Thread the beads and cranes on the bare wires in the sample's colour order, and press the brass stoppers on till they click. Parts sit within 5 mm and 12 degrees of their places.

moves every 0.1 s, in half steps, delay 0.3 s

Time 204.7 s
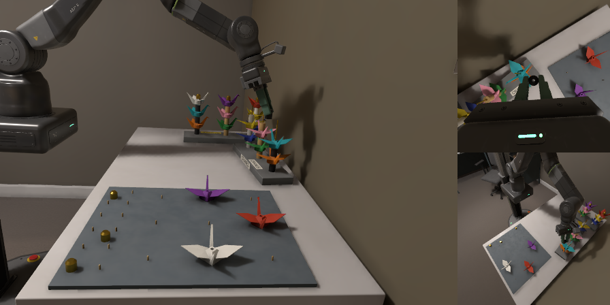C517 R534539479540591485466499406020e430441499

R509504511
R502504504
R498502502500500500500
hold
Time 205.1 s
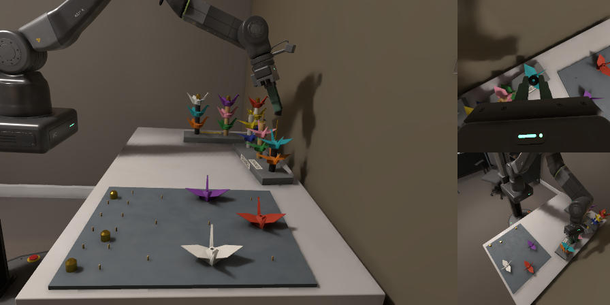C517 R540539487541590488471500404020e433446503

hold
R498498498
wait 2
R498498498
R498498496
hold
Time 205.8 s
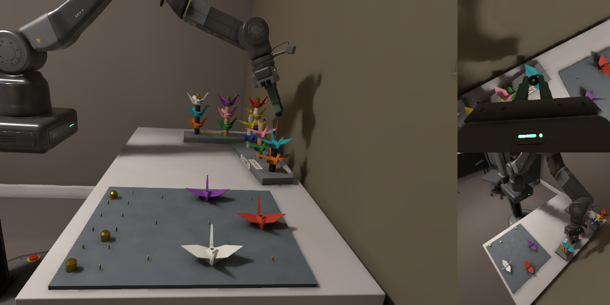C517 R541539487541591488471500404020e434446503

hold
hold
R490496501
R480494501
R474492501
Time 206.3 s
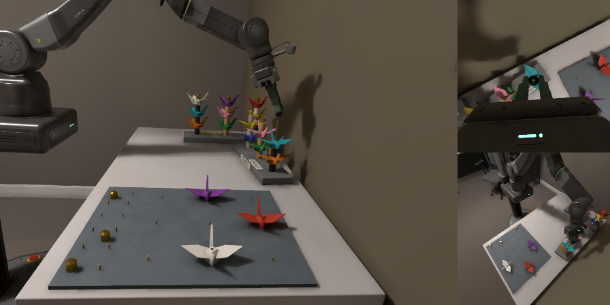C517 R541539487541590488471500404020e434446503

R476490501
R482494500
R488496500
R492496499
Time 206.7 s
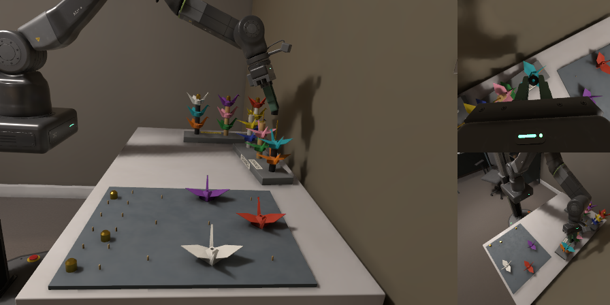C517 R537538487541590488471500404020e432444503

hold
hold
R498500500
hold
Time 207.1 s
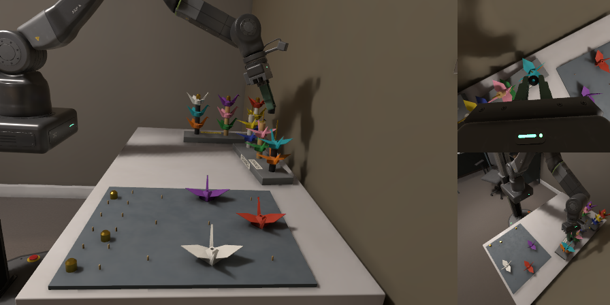C517 R535538487541590488471500404020e430441503

hold
hold
R498498502
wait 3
R506500499
R516500500
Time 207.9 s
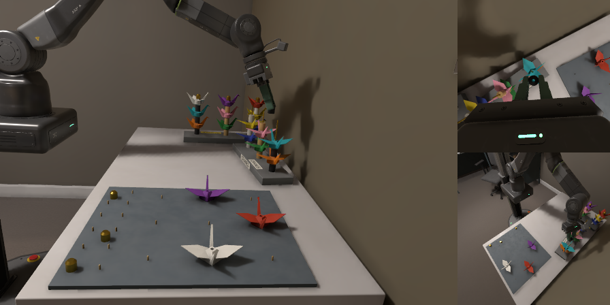C517 R535538487541590488471500404020e430441503

R522502499
R522502499
R514504498
R506504499
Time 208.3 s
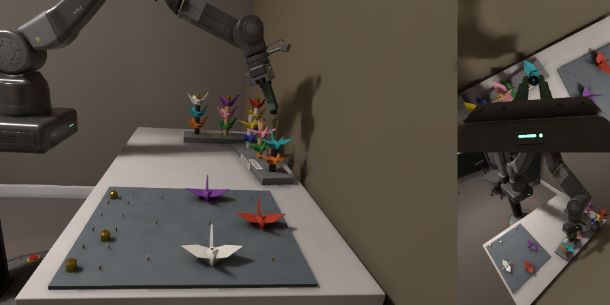C517 R537538487541591488471500404020e431443503

hold
hold
hold
R498504500
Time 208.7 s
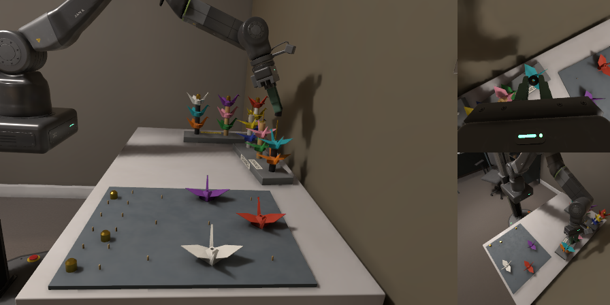C517 R540539487541591488471500404020e433446503

R500510500
R500514500
R498512500
R496512501
R498514500
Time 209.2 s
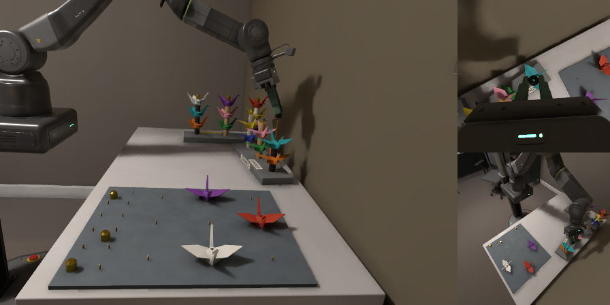C517 R541541487541591488471500404020e434447503

R498524500
R498534500
R498542500
R498546500
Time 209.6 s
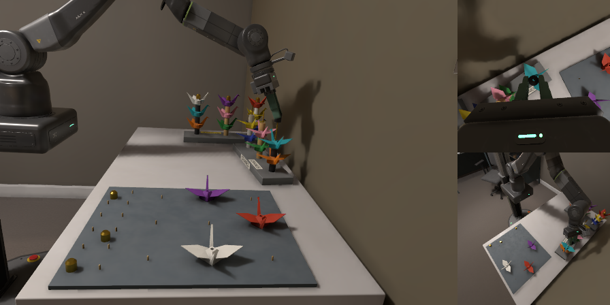C517 R541544487541590488471500404020e435448503

R498538498
R498528498
R498518500
R498510500
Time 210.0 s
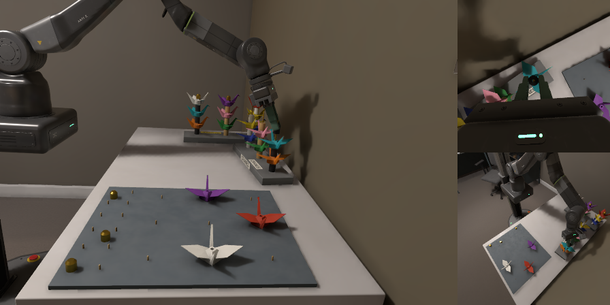C517 R541554487541591488471500404020e438452504

R498504500
hold
hold
hold
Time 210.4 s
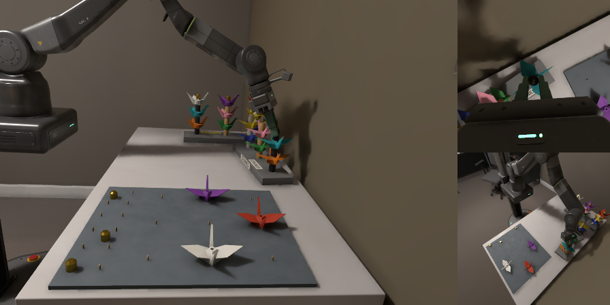C517 R541558487541590488471500404020e439455504

R498498500500500500510
hold
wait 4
R498492500
R498482500
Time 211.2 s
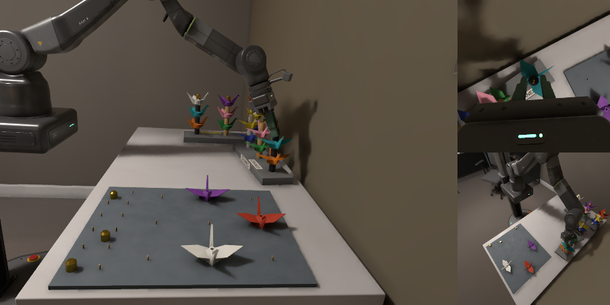C517 R541558487541591488471500404030e439455504

R498462500
R498440500
R495424493500504502518
R491420481501512504500
